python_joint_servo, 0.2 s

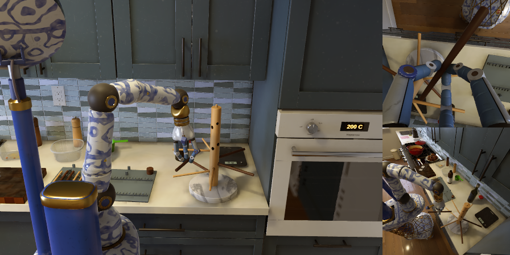R joints 50 2 8 107 -8 69 -107, 317 -279 233, -5 -13 -99, 38 91 -14, 8, tips 0 -18 147, 4 5 145, -10 6 145. Torso joints 575. Base. Camera -969 -372 906, 92 5 -38, 6 -100 1
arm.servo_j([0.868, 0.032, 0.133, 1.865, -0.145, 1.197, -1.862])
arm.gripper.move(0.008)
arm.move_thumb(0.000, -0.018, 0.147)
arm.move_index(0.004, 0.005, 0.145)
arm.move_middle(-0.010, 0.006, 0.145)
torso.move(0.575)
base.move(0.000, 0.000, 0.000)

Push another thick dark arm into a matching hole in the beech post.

arm.servo_j([0.894, 0.108, 0.098, 1.759, -0.163, 1.214, -1.915])
arm.gripper.move(0.000)
arm.move_thumb(0.000, -0.011, 0.144)
arm.move_index(0.003, -0.002, 0.143)
arm.move_middle(-0.010, 0.003, 0.144)
